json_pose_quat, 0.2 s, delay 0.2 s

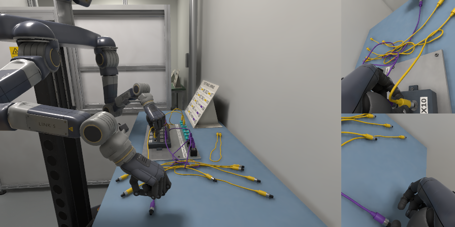R 547 -363 50, 0 0 -100, 97 23 0, 9, tips 17 29 107, 18 64 108, 7 43 74, -10 40 66, -21 39 59. L 420 35 74, 10 6 -99, -74 67 -4, 1, tips 18 -35 124, 17 -58 125, 6 -45 63, -10 -43 56, -22 -42 51. Base. Camera 715 -768 405, -25 93 -26, 97 26 -1
{"right": {"position": [0.547, -0.363, 0.050], "rotation": [0.001, -0.620, -0.784, -0.001], "gripper": 0.009, "thumb": [0.017, 0.029, 0.107], "index": [0.018, 0.064, 0.108], "middle": [0.007, 0.043, 0.074], "ring": [-0.010, 0.040, 0.066], "little": [-0.021, 0.039, 0.059]}, "left": {"position": [0.420, 0.035, 0.074], "rotation": [0.058, -0.408, 0.911, 0.005], "gripper": 0.001, "thumb": [0.018, -0.035, 0.124], "index": [0.017, -0.058, 0.125], "middle": [0.006, -0.045, 0.063], "ring": [-0.010, -0.043, 0.056], "little": [-0.022, -0.042, 0.051]}, "base": [0.000, 0.000, 0.000]}

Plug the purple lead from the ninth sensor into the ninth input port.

{"right": {"position": [0.547, -0.362, 0.050], "middle": [0.007, 0.044, 0.073], "little": [-0.021, 0.040, 0.059]}, "left": {"position": [0.420, 0.035, 0.068], "rotation": [0.057, -0.408, 0.911, 0.006], "gripper": 0.000, "thumb": [0.019, -0.058, 0.115], "index": [0.020, -0.035, 0.114], "little": [-0.021, -0.041, 0.052]}}
